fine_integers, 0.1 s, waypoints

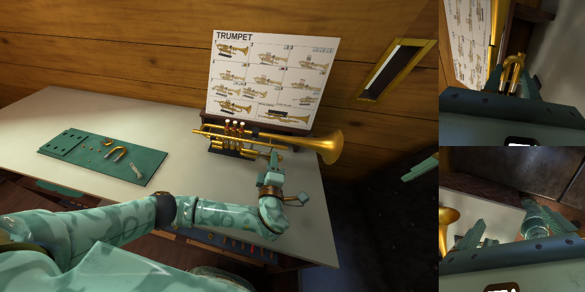R 360 -360 240, -1 0 -100, -87 -50 1, 110. L 503 -76 99, 100 0 -1, -1 0 -100, 37. Base. Head 15 48. Camera 145 20 525, 65 17 -74, 26 -97 0
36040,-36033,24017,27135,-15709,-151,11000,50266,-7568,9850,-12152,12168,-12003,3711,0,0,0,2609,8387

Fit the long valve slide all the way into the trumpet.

36057,-36006,24077,27089,-15725,-221,11000,50274,-7379,9896,-12117,12140,-12128,2898,-3,-46,0,2580,8394
